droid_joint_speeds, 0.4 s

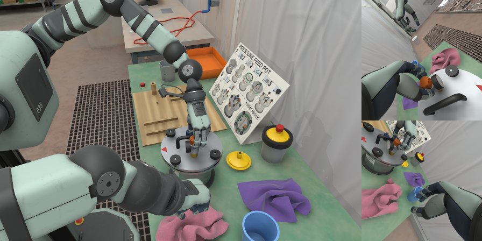R joints 151 70 27 118 42 -3 -71, 469 -313 259, 0 0 -100, 91 42 0, 22, tips 13 22 105, 20 56 105, 5 56 105, -8 34 56. L joints 118 -1 31 78 -10 -29 -57, 527 -69 219, -7 -2 -100, -20 98 -1, 34, tips 12 -14 105, 21 -61 106, 5 -60 105, -8 -36 49. Torso joints 811. Camera 427 -577 719, 9 77 -63, 99 -14 -3

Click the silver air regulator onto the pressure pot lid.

[0.00, 0.00, 0.00, 0.00, 0.00, 0.00, 0.00, 0.73, 0.000, 0.000, 0.000, 0.000, 0.000, 0.000, 0.000, 0.000, 0.000, 0.000, 0.000, 0.000, 0.00, 0.00, 0.00, 0.00, 0.00, 0.00, 0.00, 0.24, 0.000, 0.022, 0.000, -0.002, -0.022, 0.000, 0.000, -0.025, 0.000, 0.000, 0.004, 0.012, 0.000]
